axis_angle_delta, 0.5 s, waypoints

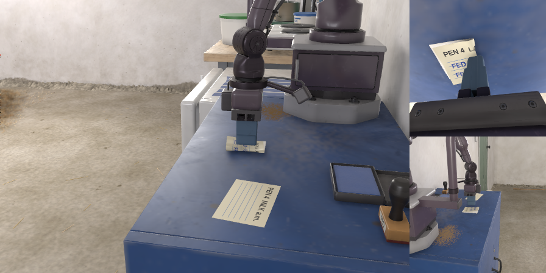R 326 -176 931, 1 0 -100, 100 5 1, 0. Camera 1066 -98 1220, -91 -20 -36, -21 98 -1

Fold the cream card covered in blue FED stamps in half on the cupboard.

position: -0.2 -2.3 -1.2; rotation: 0.02 0.03 -1.00 2.8
